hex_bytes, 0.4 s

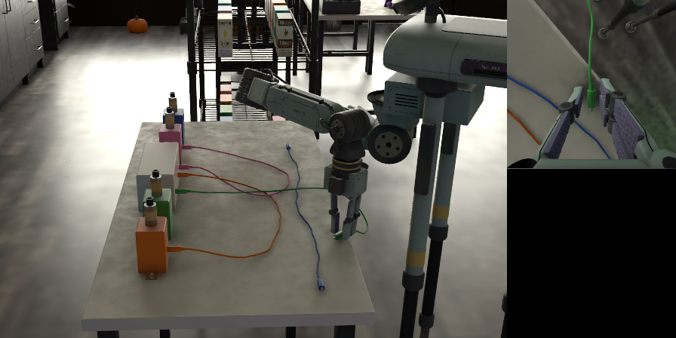R 205 768 1426, -1 100 -2, 79 0 -61, 24. Base. Camera 793, 0 40 92, 100 0 0

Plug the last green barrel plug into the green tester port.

80080181A800800800CBC800800800
